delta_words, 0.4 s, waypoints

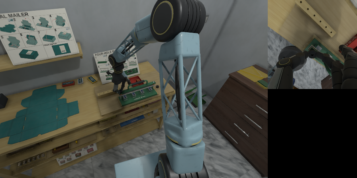R -107 679 659, -1 100 1, 49 0 87, 22, tips 0 -24 176, 30 95 176, 0 21 178, -30 94 176. Camera 1634, 0 71 70, 100 0 0

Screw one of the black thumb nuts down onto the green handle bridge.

R up 2 ccw 8 tipright 1 open 3t500498500i500500500m500501500r500500500
